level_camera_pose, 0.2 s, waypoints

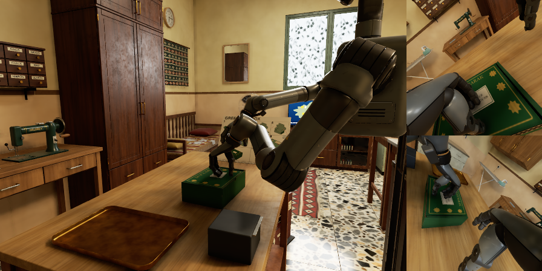R 153 234 1220, -2 100 -1, -95 -3 -31, 85, tips 17 -4 124, 28 98 125, 6 98 125, -17 98 121. L 70 310 1015, 6 100 2, 94 -5 -34, 29, tips 12 -7 123, 24 -52 123, 6 -52 123, -13 -50 121. Camera 400, 0 15 99, 100 1 0
R538558555498600499405497469085t500500500i500500500m500500500r500500500 L517577504506600502594495466029t500500500i500500500m500500500r500500500

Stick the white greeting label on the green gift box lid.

R538559555498600499405498469085 L517576504506600502594495466029m500498501
